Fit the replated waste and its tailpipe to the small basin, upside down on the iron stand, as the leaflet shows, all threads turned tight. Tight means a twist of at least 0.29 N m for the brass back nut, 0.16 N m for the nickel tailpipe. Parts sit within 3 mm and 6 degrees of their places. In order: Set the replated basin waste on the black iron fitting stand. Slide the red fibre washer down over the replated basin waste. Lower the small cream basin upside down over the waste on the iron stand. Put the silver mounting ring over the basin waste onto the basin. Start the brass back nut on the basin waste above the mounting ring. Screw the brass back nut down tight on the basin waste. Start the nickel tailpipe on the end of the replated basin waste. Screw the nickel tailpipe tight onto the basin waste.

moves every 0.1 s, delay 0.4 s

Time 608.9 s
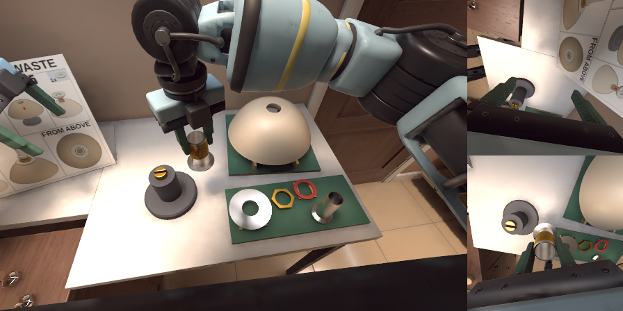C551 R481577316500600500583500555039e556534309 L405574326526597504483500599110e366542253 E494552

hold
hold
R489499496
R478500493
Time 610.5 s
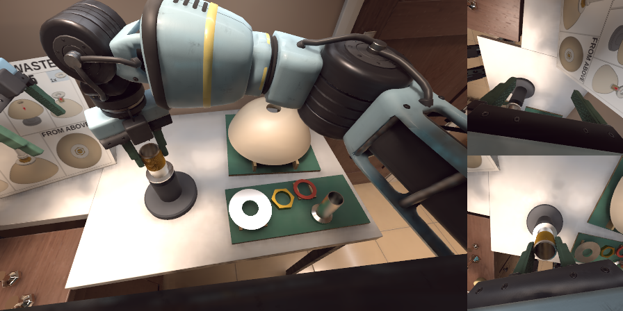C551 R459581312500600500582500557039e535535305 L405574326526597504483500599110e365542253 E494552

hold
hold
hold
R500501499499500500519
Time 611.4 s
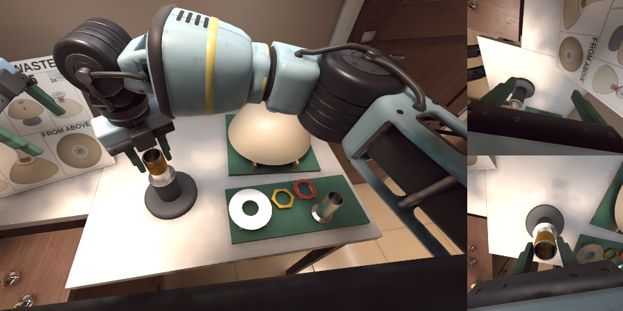C551 R459585312500600500582500557052e536537305 L405574326526597504483500599110e365542253 E494552

R503474500500501500514
R509475500501503500500
R520484501500506500500
R534496501500511500500
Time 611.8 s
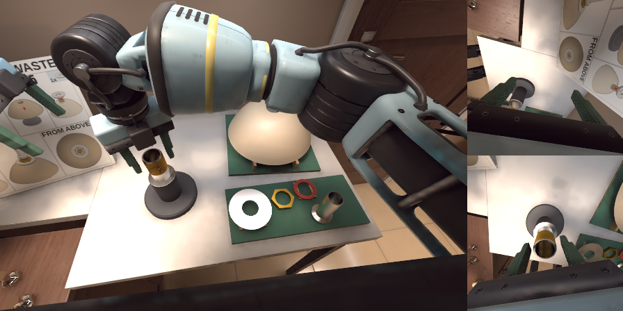C551 R459582312500600500582500557058e536537305 L405574326526597504483500599110e365542253 E494552

R544505501500515500500
R549509501500517500500
R550510501499518500500
R551511501499518500500
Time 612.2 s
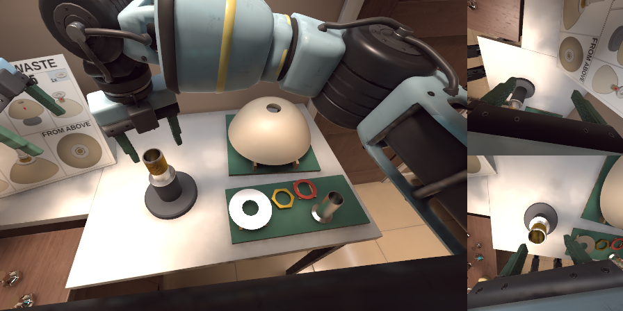C551 R464574312500600500585500553072e540532306 L405574326526597504483500599110e366542253 E494552

R552511501500517499500e551505499
R552510501500517499500e552503495
R552510501499517500500
R552510501499517500500
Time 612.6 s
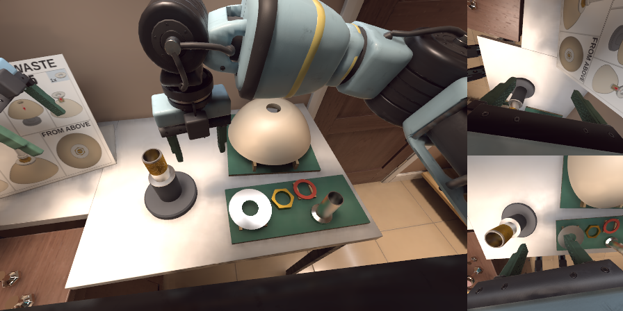C551 R487578312499600500596501527072e561535310 L405574326526597504483500599110e365542253 E494552

R552511501499518499500
R551510501500518499500
R550512501500518500500
R550516501500518500500e546506473
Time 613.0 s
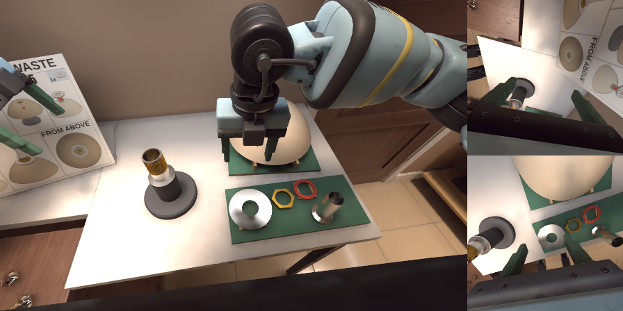C551 R511582312499600500600501501072e584537308 L405573326526597505483500599110e365542253 E494552

R545524501500516499500
R535535501500512499500
R524541501499507500500
R513539501500503500500
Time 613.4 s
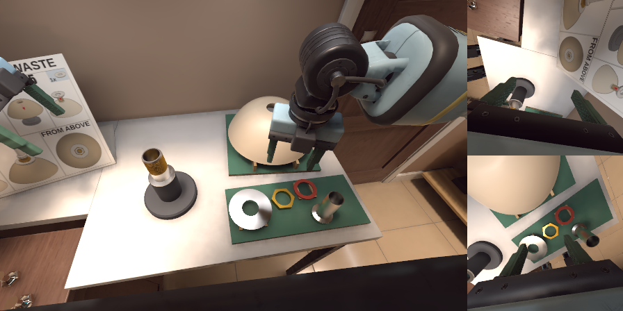C551 R533587313499600500596501473072e606541299 L405573326526597504483500599110e365542253 E494552

R506534501
R501524500
R500514500
hold
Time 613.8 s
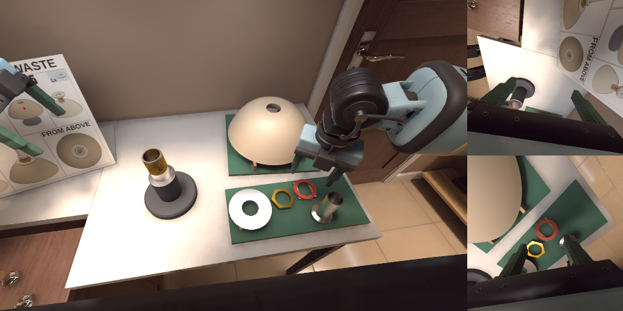C551 R547603313499600500591500458072e620547289 L405574326526597504483500599110e365542253 E494552

hold
hold
hold
R500500500
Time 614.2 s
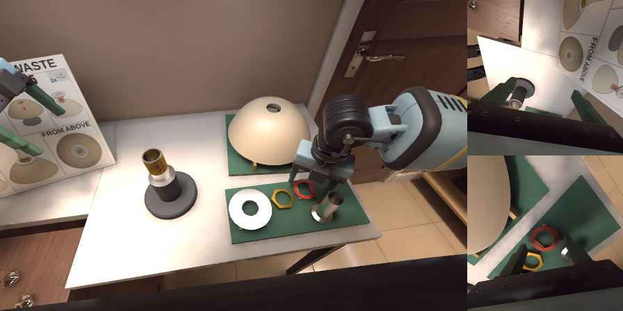C551 R548612313500600500591500458072e621553288 L405574326526597504483500599110e365542253 E494552

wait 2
R500505501
R499510501
R499511501
R500509500
R500505500
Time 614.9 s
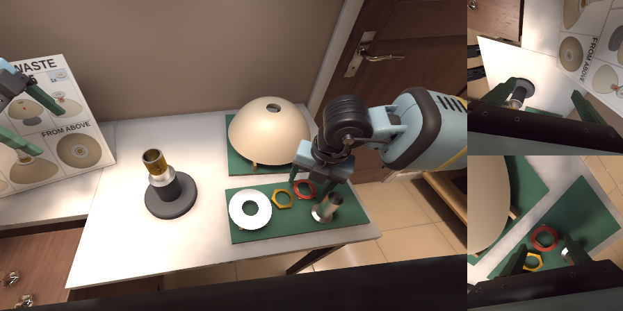C551 R548612313500600500591500458072e621553288 L405574326526597504483500599110e365542253 E494552

hold
hold
R500500500500500499497
hold
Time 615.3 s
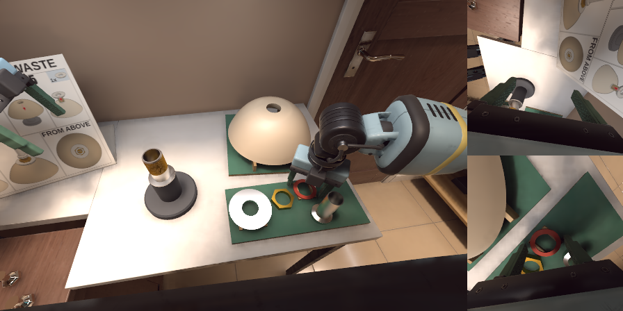C551 R547617313500600500591500458072e620555288 L405574326526597504483500599110e365542253 E494552

R500500500500500500497
hold
R500500500500500500497
hold
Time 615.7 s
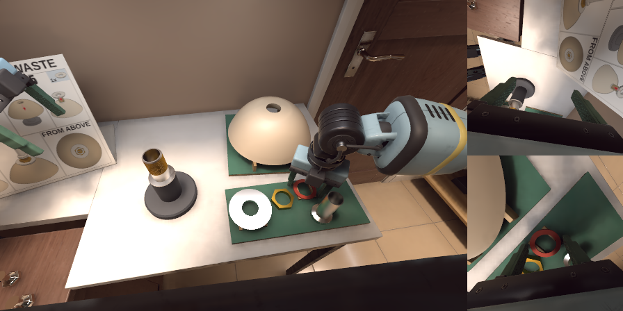C551 R547617313501600500591500458069e620555288 L405574326526597504483500599110e365542253 E494552

R500500500500500500497
hold
R500500500500500500497
hold
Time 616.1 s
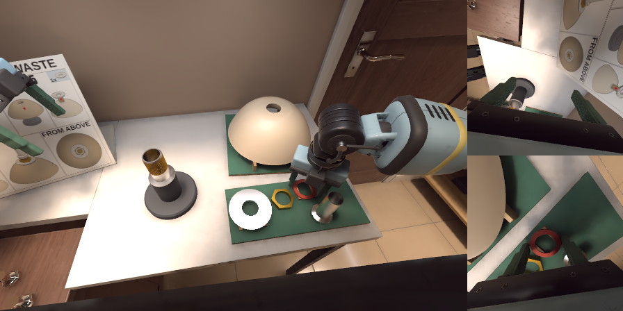C551 R547617313500600500591500458063e620555288 L405574326526597504483500599110e365542253 E494552

R500500500500500500497
hold
hold
hold
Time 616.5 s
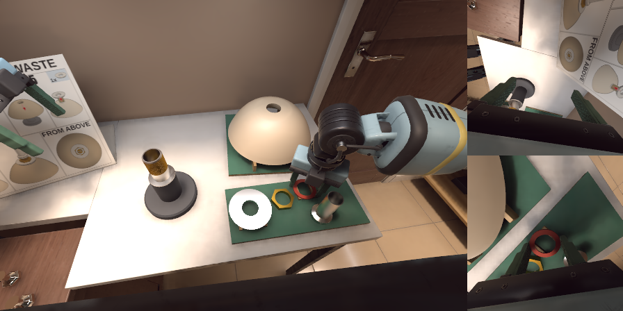C551 R547617313500600500591500458058e620555288 L405574326526597504483500599110e365542253 E494552

R498489500e500492502
R495478500500499500500
R484476500500495500500
R472478499499490500500
R463478499499487500500
R458477500500486500500
R456477499500485500500
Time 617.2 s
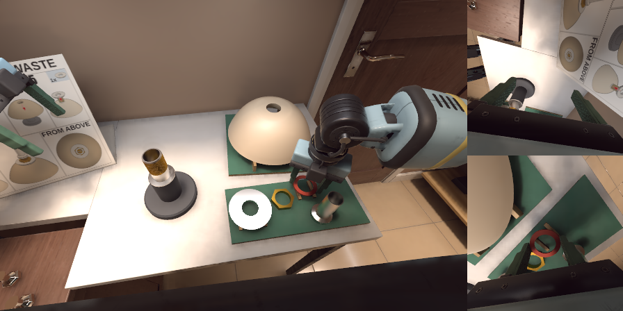C551 R546611314500600500591500459058e619552289 L405574326526597504483500599110e365542253 E494552

R456476499500485501500e460486521
R456477499500485500500
R456477499500485500500
R456477498500485501500
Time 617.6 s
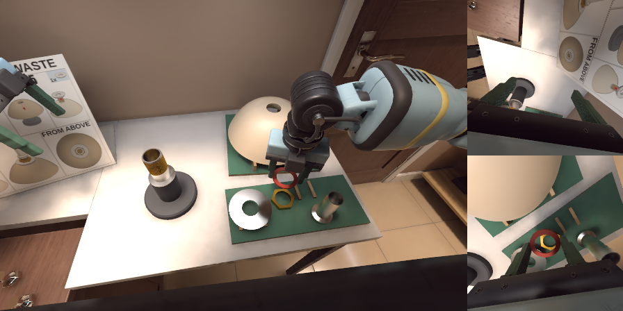C551 R529601313500600500598499479058e607549298 L405574326526597504483500599110e365542253 E494552

R457477499500485501500
R456477499500485500500
R456477499500485500500
R455478499500485500500
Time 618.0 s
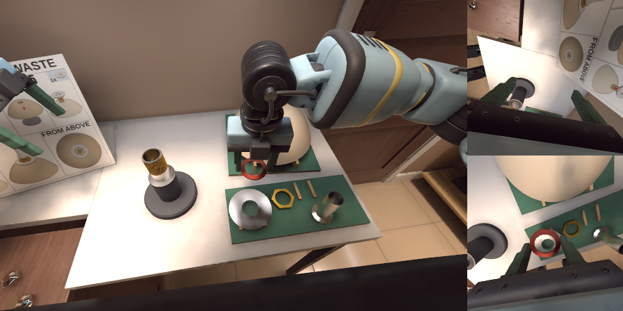C551 R510590313500600500600500502058e588543307 L405574326526597504483500599110e366542253 E494552

R456481499500485500500
R455486499500485501500
R453490499501485501500
R458495499501487500500
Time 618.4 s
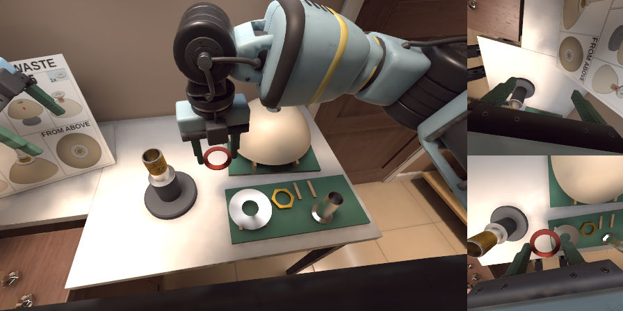C551 R490580312500600499597500525058e568537310 L405574326526597504483500599110e366542253 E494552

R464499499500489500500
R474501500500492501500
R483501500501495501500
R492501501
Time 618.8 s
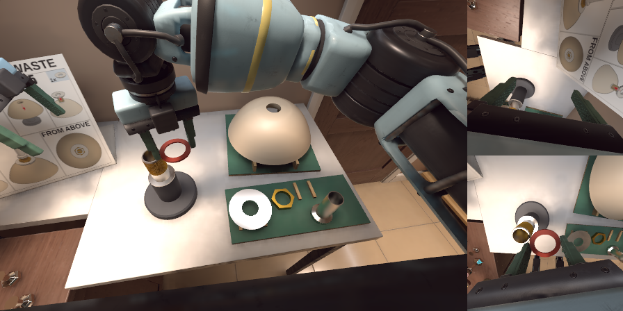C551 R470574312501600500589500546058e548533308 L405574326526597504483500599110e365542253 E494552

hold
hold
hold
hold
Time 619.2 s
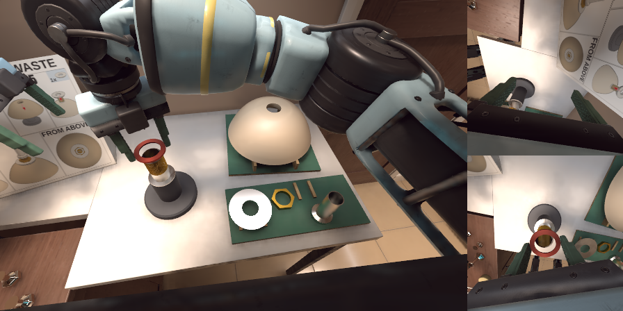C551 R459574312500600500583500556058e535532304 L405574326526597504483500599110e365542253 E494552

R500504500
R500508499
R500509500
R500508500
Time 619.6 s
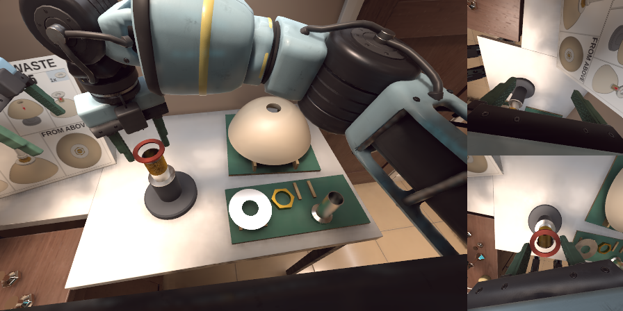C551 R459574312500600500583500555058e535532304 L405574326526597504483500599110e365542253 E494552

R500510500
R500514500
R500520500
R500524500
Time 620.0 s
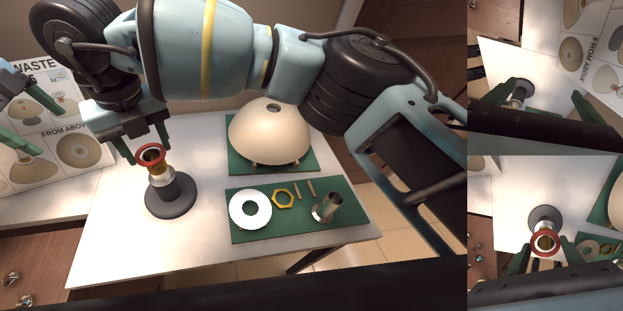C551 R459578312500600500583500555058e535534304 L405574326526597504483500599110e365542253 E494552

R500525500
R500523500
R501518500
R500511500
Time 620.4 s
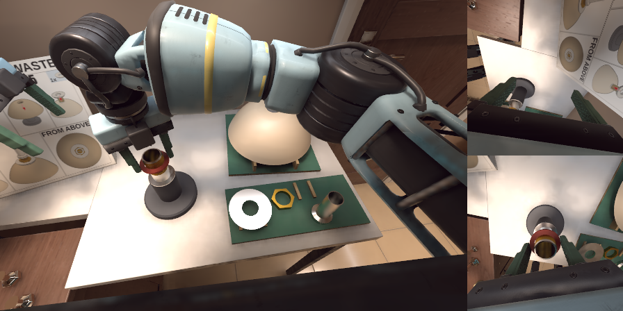C551 R459585312500600500583500555058e536537305 L405574326526597504483500599110e365542253 E494552

R500505500
R500502500
hold
hold
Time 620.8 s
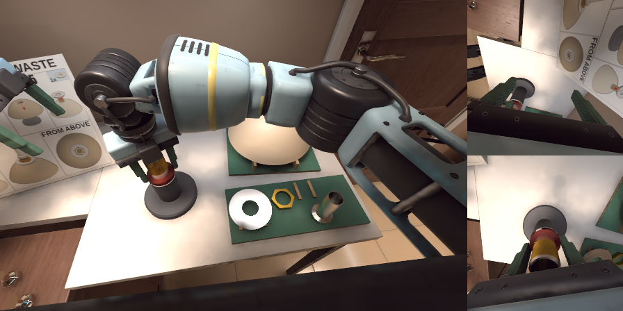C551 R459594312500600500583500555058e536542305 L405574326526597504483500599110e365542253 E494552

R500500500500500500520
hold
hold
hold
R500498500
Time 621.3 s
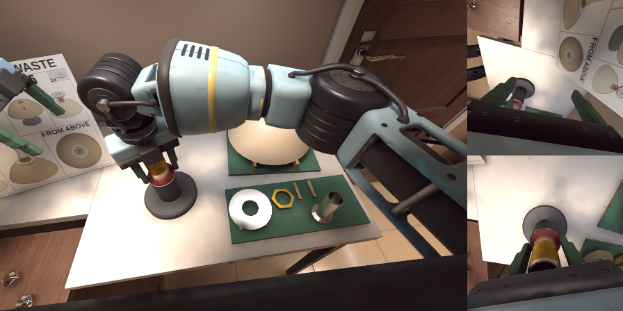C551 R459595312500600500583500555058e536543305 L405574326526597504483500599110e365542253 E494552

R500487500
R500474500
R500463500
R501459500500500500532
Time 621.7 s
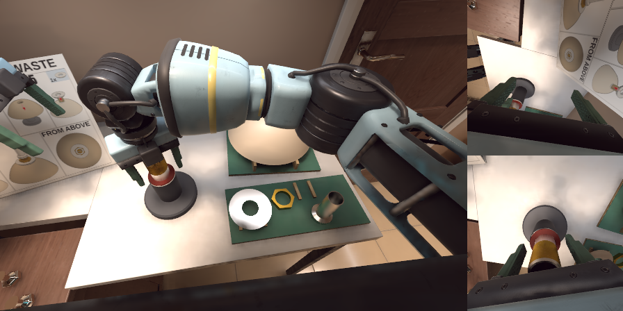C551 R459595312500600500583500555078e536543305 L405574326526597504483500599110e365542253 E494552

R506464502499502500500
R514474505498506499500 L502500501
R526487511498514499500 L511501505
R537497516497520499500 L521501509500501500500
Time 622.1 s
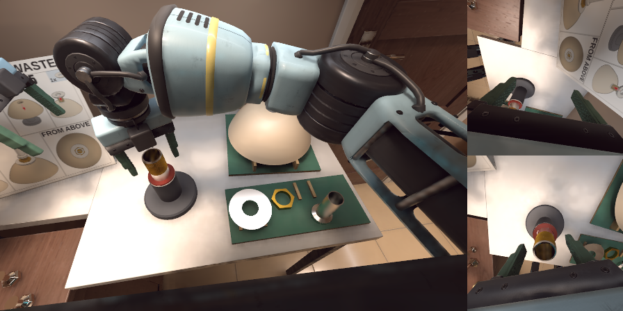C551 R459582312500600500583500555078e536538305 L405574326526597504483500599110e365542253 E494552

R545502519496523498500e540496509 L532501513500502499500
R547502520496525498500e544490506 L540501517500502499500
R547502519496526499500e545495504 L544501518500503499500
R547502519496525500500 L544501518501503499500
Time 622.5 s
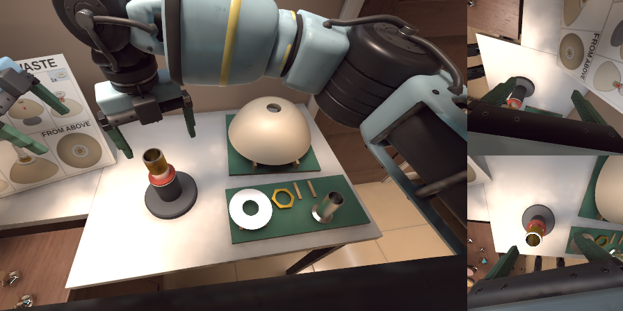C551 R468573315501600498591500542110e541532306 L408574327526597504483500599110e366542255 E494552

R548504520496525500500 L544503518501502499500
R547502520496525500500 L544502518500502499500
R546502519496525500500 L544502518500502499500
R546503519496524501500 L544502518501502499500e529498524
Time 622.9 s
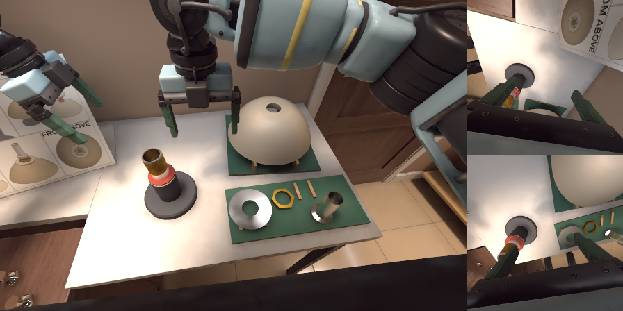C551 R488574324500600491600500505110e560530309 L426574334527596503487500599110e373542266 E494552

R546502520496524501500 L543502518501503499500e531496523
R546502520497525501500 L544501518e534497523
R545503520497525502500 L544501518500502499500e536498521
R546503521497525503500 L544501518500503499500e540499520
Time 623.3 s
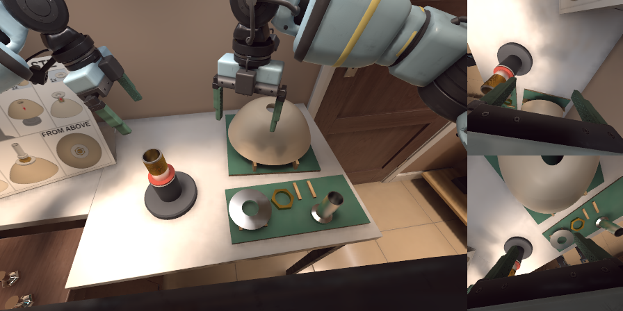C551 R509575333495599486594500466110e579532308 L445576342529596502490500600110e385543278 E494552

R546501521497525503500 L544501518501503499500e540496517
R546503521497525503500 L544503518501502499500
R545505521498526503500 L543506518501502499500
R544507521499527503500e524503486 L542510517501503498500
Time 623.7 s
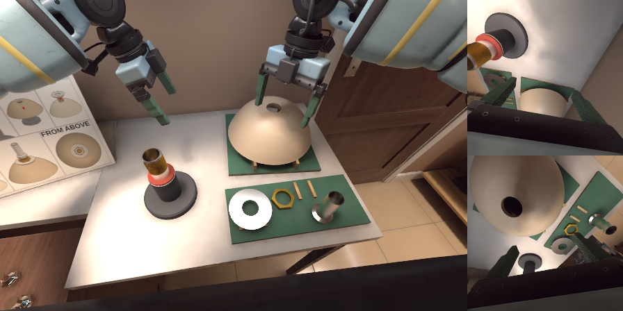C551 R530576341486598485575500433110e595535304 L465576350530595501494501600110e401541288 E494552

R538518519499529504500 L534521514500503498500
R530528515499530504500 L525530510500502499500
R519534510499527504500 L514534506501502499500
R508534506500522503500 L506531503501502499500
